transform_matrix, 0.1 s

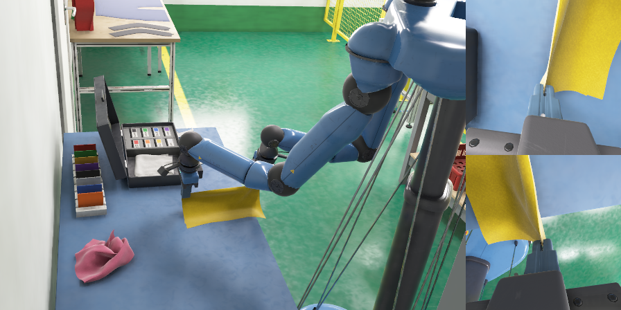R 412 -57 73, 17 -16 -97, 66 -71 23, 2. L 603 119 72, 14 -18 -97, -66 72 -23, 2. Base. Camera -99 1463 1102, 33 -80 -50, -91 -42 8
right matrix: 0.729 0.663 0.167 0.412 0.684 -0.712 -0.159 -0.057 0.013 0.230 -0.973 0.073; gripper: 0.002
left matrix: -0.740 -0.657 0.142 0.603 -0.672 0.718 -0.180 0.119 0.016 -0.229 -0.973 0.072; gripper: 0.002
base: 0.000 0.000 0.000

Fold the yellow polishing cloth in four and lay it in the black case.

right matrix: 0.754 0.641 0.145 0.419 0.657 -0.738 -0.155 -0.069 0.007 0.212 -0.977 0.057; gripper: 0.004
left matrix: -0.757 -0.641 0.128 0.615 -0.654 0.738 -0.167 0.102 0.012 -0.210 -0.978 0.057; gripper: 0.004
